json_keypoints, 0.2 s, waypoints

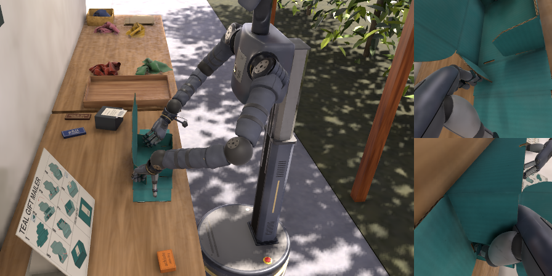R 496 -124 20, 70 -5 -71, 8 100 0, 0, tips 14 41 124, 21 54 125, 4 53 125, -13 51 122, -27 51 110. L 519 220 39, 8 4 -100, -40 92 0, 96, tips 15 12 123, 21 -105 124, 4 -106 125, -12 -107 122, -28 -104 102. Base. Camera 565 1479 1062, -18 -83 -53, -98 19 5
{"right": {"points": [412.0, -117.5, 105.7, 495.5, -133.9, 20.5, 497.0, -113.9, 20.5], "thumb": [13.8, 40.7, 123.5], "index": [20.7, 53.9, 125.1], "middle": [3.8, 52.6, 125.0], "ring": [-12.7, 51.3, 121.7], "little": [-27.5, 50.7, 109.5]}, "left": {"points": [509.6, 215.6, 158.9, 496.1, 273.0, 39.3, 542.8, 166.8, 39.4], "thumb": [15.2, 11.8, 123.0], "index": [20.8, -105.4, 124.3], "middle": [4.1, -106.4, 125.0], "ring": [-12.5, -106.7, 121.6], "little": [-28.0, -104.4, 102.2]}, "base": [0.0, 0.0, 0.000]}

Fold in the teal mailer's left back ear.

{"right": {"points": [412.8, -120.5, 93.7, 496.2, -138.0, 8.7, 497.9, -118.1, 8.6], "thumb": [16.7, 58.8, 116.5], "index": [20.3, 44.7, 121.1], "middle": [4.6, 48.4, 122.7], "ring": [-11.7, 48.6, 120.4], "little": [-26.8, 49.8, 109.2]}, "left": {"points": [492.9, 191.5, 158.1, 489.6, 250.3, 38.6, 515.9, 137.5, 38.5], "thumb": [15.1, 11.4, 123.0], "index": [21.3, -105.9, 124.4], "middle": [4.1, -106.5, 124.9], "ring": [-12.6, -106.9, 121.5], "little": [-28.1, -104.4, 102.2]}}
